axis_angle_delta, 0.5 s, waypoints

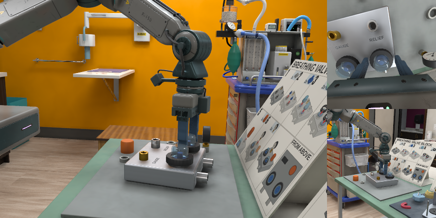R 644 -5 69, 0 0 -100, 31 95 0, 66. Base. Camera 642 -716 290, -8 98 -20, 100 9 3

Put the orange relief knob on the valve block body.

position: 0.0 0.0 0.0; rotation: 0.21 0.23 -0.95 1.6; gripper: 7.0
